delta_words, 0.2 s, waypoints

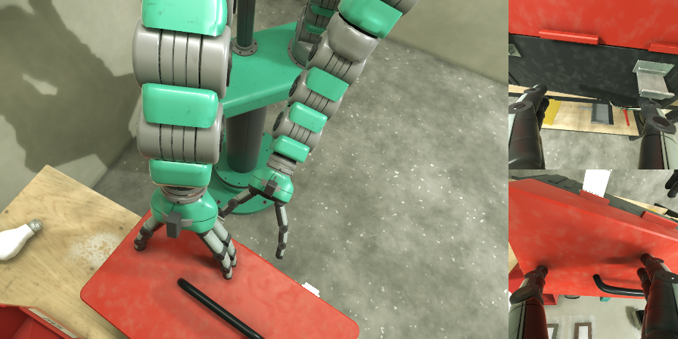R -76 517 86, -7 90 -42, 97 -3 -22, 126, tips 0 -76 145, 12 75 146, -12 74 147. L 34 647 151, -38 48 -79, -90 0 43, 126, tips 0 75 145, 12 -74 147, -12 -74 147. Camera 713, 6 90 42, 100 -7 0

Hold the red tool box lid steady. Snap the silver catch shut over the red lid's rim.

R left 1 down 11 tipright 1t500501501i500498501 L right 3 up 17 away 3 tipaway 0
